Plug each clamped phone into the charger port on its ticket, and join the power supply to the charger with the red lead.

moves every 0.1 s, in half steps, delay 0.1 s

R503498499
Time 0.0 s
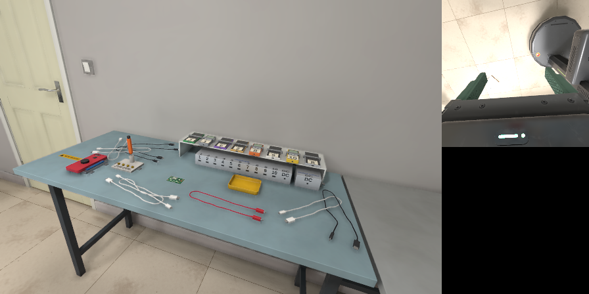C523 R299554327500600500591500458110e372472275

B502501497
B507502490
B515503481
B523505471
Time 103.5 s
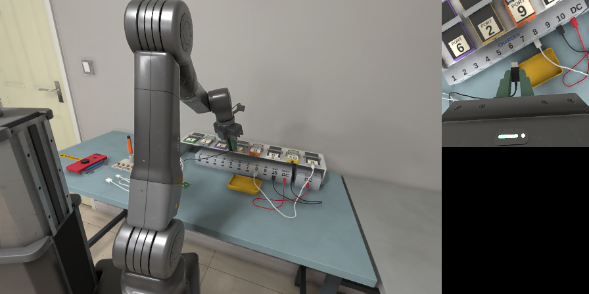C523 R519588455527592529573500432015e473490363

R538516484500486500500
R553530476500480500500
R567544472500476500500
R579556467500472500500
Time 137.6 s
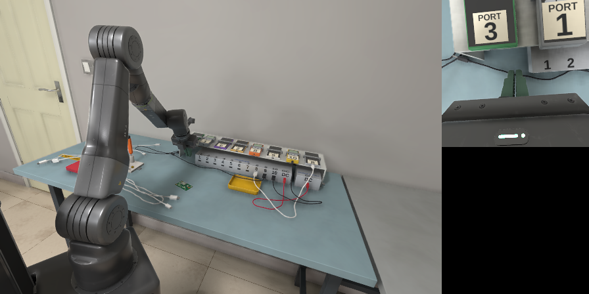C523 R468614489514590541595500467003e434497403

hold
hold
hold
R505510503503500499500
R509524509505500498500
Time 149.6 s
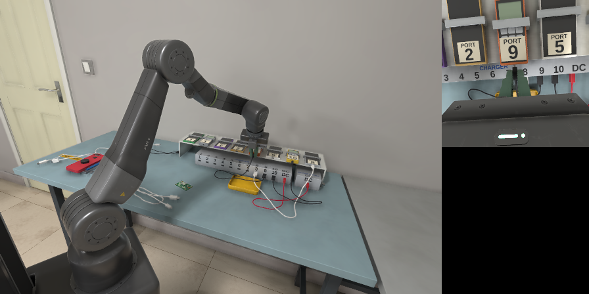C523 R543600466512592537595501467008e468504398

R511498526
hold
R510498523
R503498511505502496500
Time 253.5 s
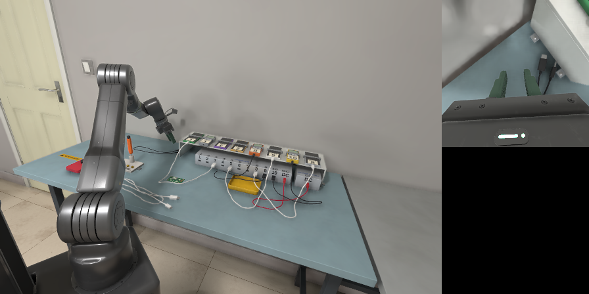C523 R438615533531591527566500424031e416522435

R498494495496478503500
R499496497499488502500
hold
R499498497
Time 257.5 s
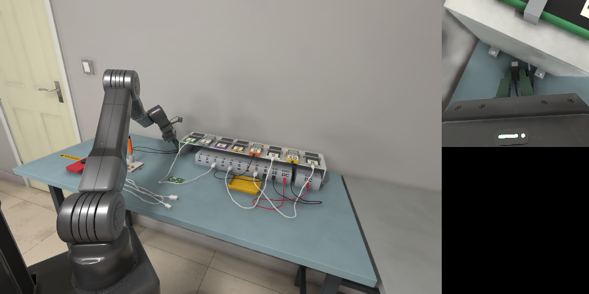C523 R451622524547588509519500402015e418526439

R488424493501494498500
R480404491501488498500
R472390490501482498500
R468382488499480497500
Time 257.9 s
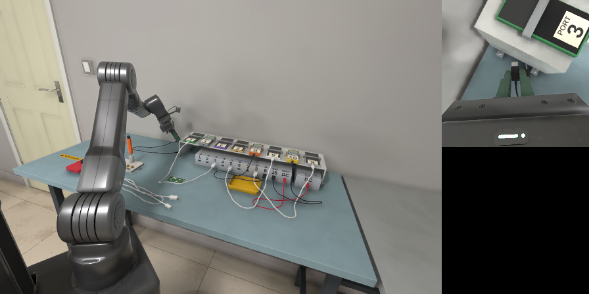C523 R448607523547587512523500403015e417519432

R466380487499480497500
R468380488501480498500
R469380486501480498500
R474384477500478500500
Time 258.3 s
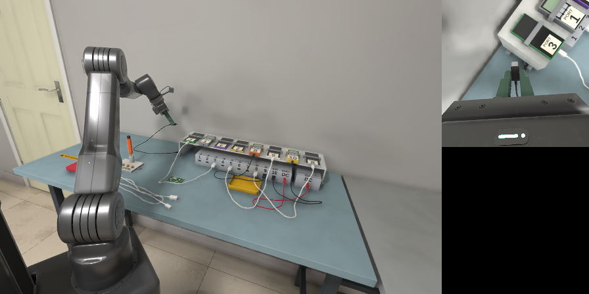C523 R441581521546587519538500407015e415509421

R482390470500476500500
R500412457500472500500
R515442447500470500500
R530474439500472500500
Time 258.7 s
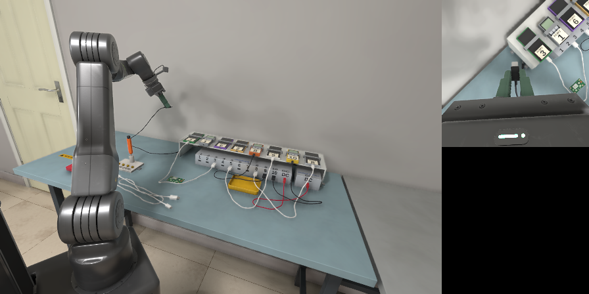C523 R438559515542586527554500416015e417500407

R539494439500476500500
R537508447499482502500
R530512461499488502500
R519510476498492499500
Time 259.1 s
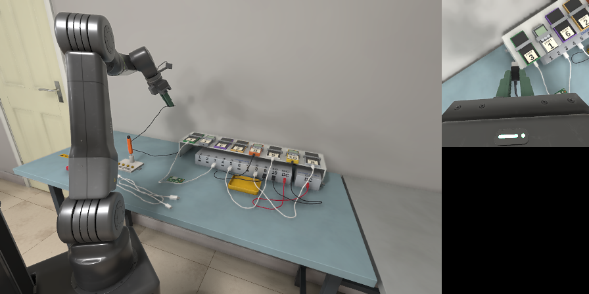C523 R445556503536587534568500427015e422493392

R514508482498494499500
R519512476499492502500
R528520465499490502500
R539530453499486502500
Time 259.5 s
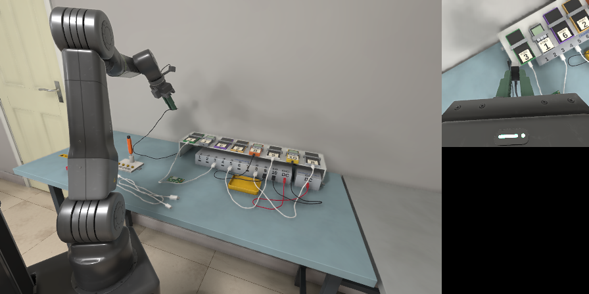C523 R449559498534587536573499431015e423491387

R548544444499480502500
R554562436499476502500
R556576432500476500500
R553590438500478500500
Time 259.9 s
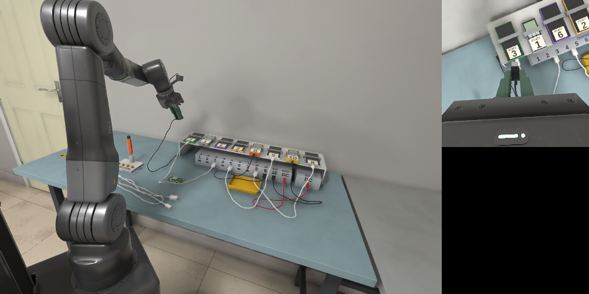C523 R458569487528588540582500442015e427489378

R549598447500480500500
R542604454498480499500
R537608461498482499500
R532604465500484500500
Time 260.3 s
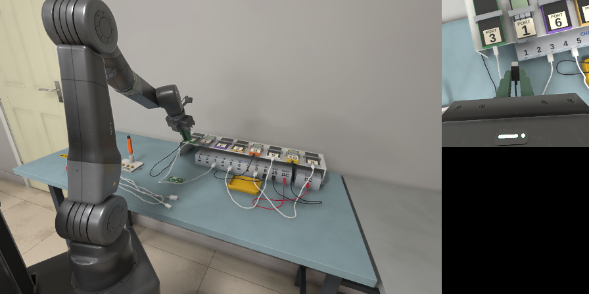C523 R469590475521588543590500456015e430489377

R530596473500486500500
R529580493500490500500
R524566515500494500500
R516544525
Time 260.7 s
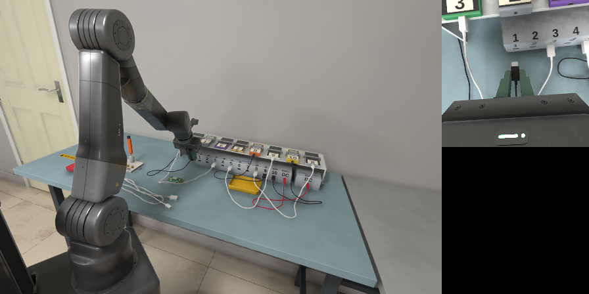C523 R475610471517588545594500466015e435492389

R510526523500498500500
R505510512
R501502503
hold
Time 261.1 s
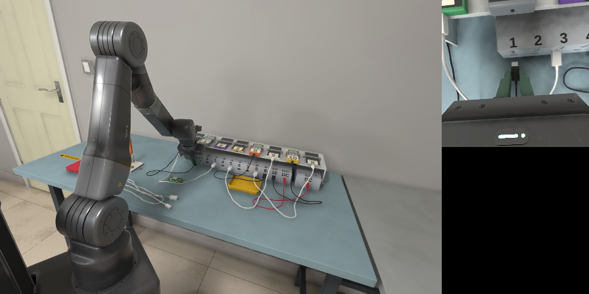C523 R478618475516588545595500468015e438496397

hold
R503500506
R506500514
R506500514
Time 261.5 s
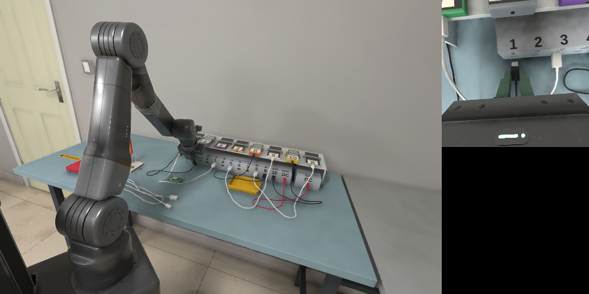C523 R478618476516588545595500468015e438496398

R504498514500502500500
R505498512
R505498512
R507500517503500499500
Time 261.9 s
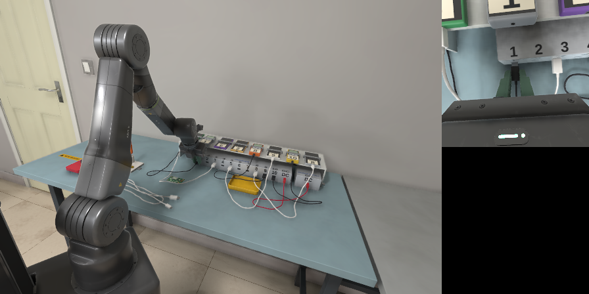C523 R479618479516588544594500467015e439497400

R508500523506498497500
R508500523
hold
hold
R504500514505500498500
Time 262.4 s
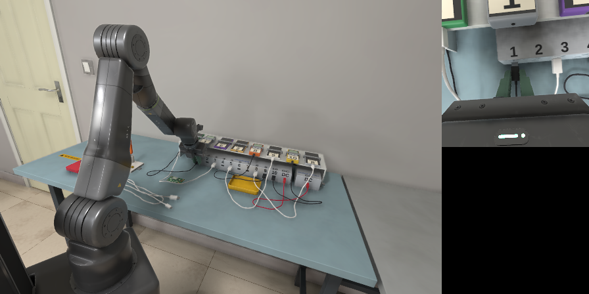C523 R479618479516588544594500467015e439497401

R502500505503500499500
R500500504
hold
R500498504
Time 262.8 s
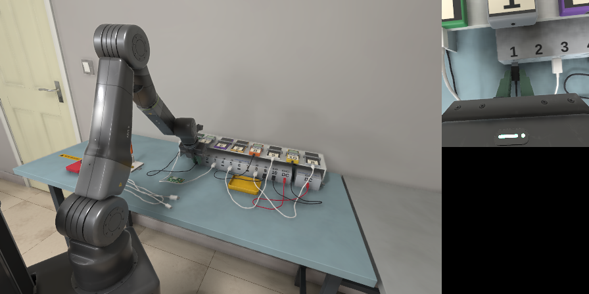C523 R479618479516588544594500466015e439497400

R503496504
hold
R504498502
R504500502
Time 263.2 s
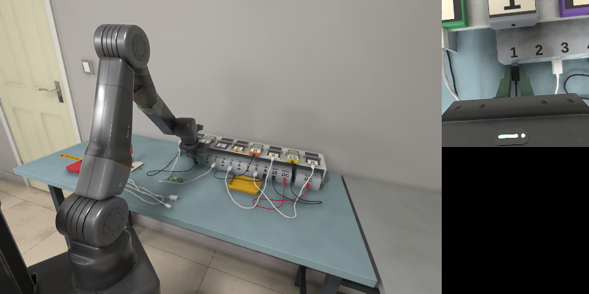C523 R479618479516588544594500467015e439497400

hold
R504502502
R501502503
R499500502
R498500504
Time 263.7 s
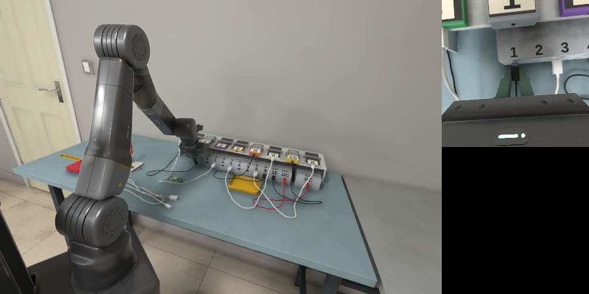C523 R479618479516588545594500467015e439497400

R502498505
R504498509
R507500517504498500500
R510500523508498498500
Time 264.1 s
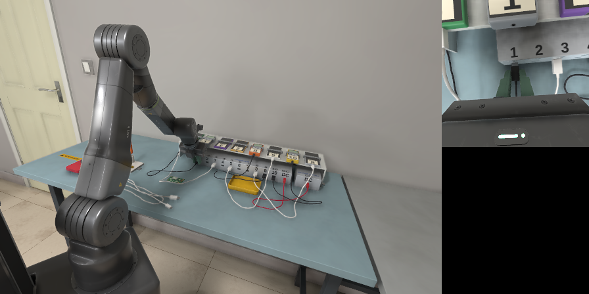C523 R479618479516588544594500467015e439497400

R510500523
hold
hold
hold
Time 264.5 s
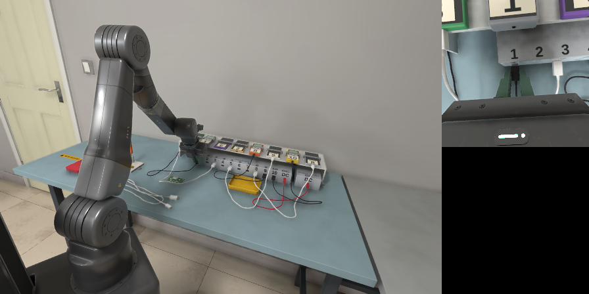C523 R479618480516588545595500467015e439497401

R509498525508500498500
R512498529509500496500
R512498529
R512498529
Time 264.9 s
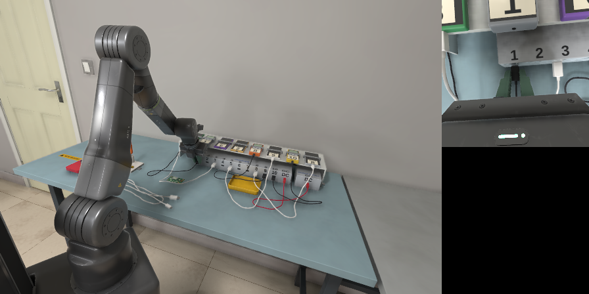C523 R480618480516588546595500467015e439497401

hold
hold
R505498512505500498500
R500498500500502500500
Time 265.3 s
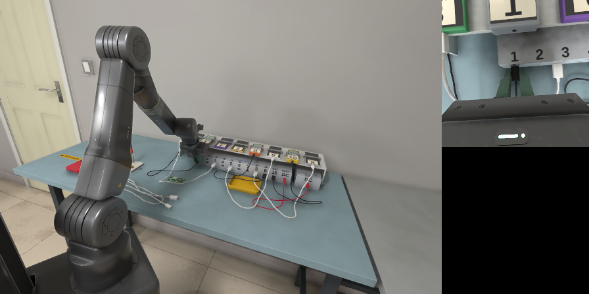C523 R480618481516588546595500467015e439498402

R499498497
hold
R501498498
hold
R501498498500500500510
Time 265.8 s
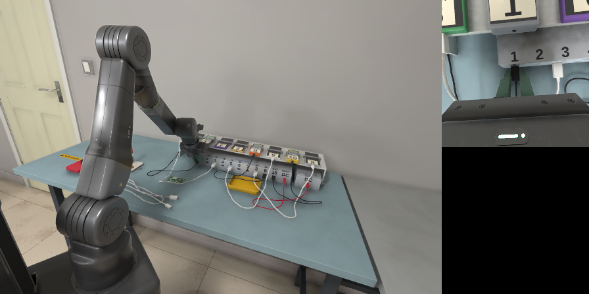C523 R480618481516588545594500467015e439497401

hold
hold
hold
hold
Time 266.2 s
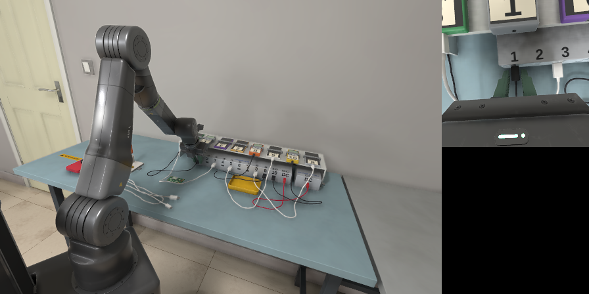C523 R480618480516588545594500467025e439497401

hold
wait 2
R498484492
R493468487
R480450491499498502500
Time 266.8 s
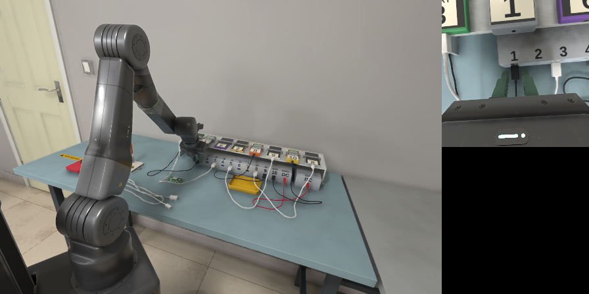C523 R480616480516588545594500467025e439497400

R465438502496496503494
R450430517495496502500
R443430526493496501500
R448440527492494502500
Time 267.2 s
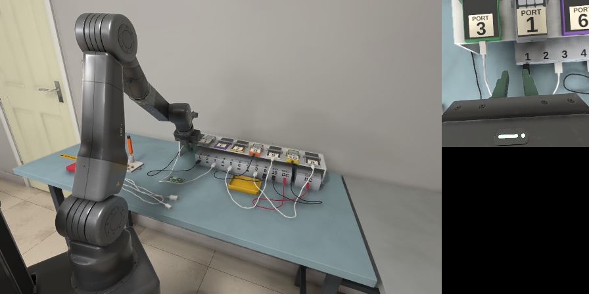C523 R471602482514589543595500469024e434493391

R457456522
R469474515496496503500
R478490511
R478508511497498501500
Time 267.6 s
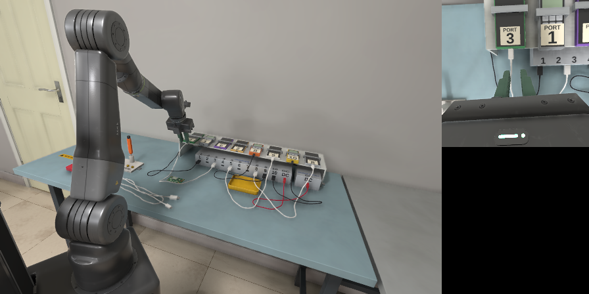C523 R463594486512591540596500472019e431492388

R467520514497496501500
R454538523495494502500
R444552529492494502500
R444562529492496502500
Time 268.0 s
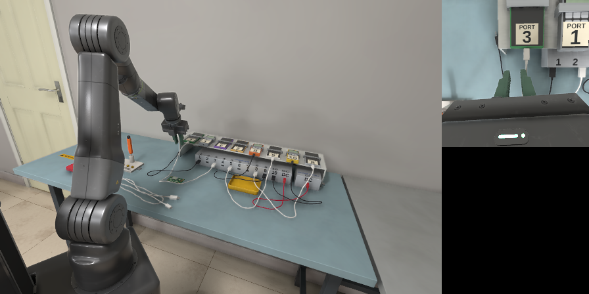C523 R455600490510593537597499475019e429493394

R452562522495496502500
R474554511
R490540502
R499522497
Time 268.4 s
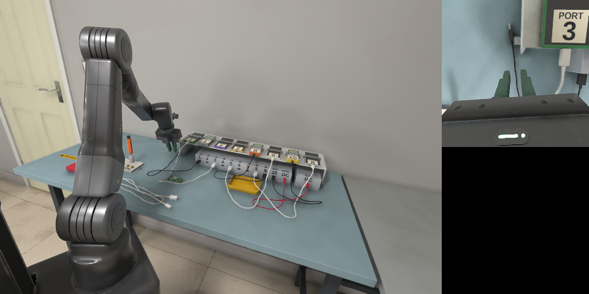C523 R447613495508594533597499477019e426498405

hold
hold
hold
R501506503
R502516505499498502500
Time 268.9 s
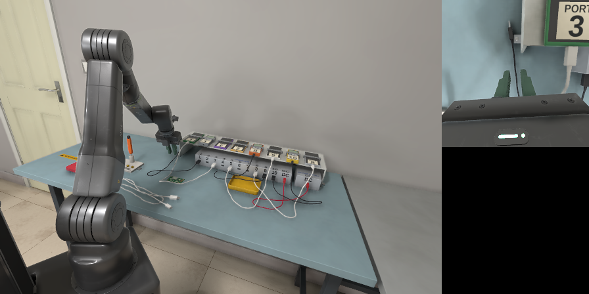C523 R446615495508594534597500478019e426499407

R502528505
R502532505
R501528503
R501522498
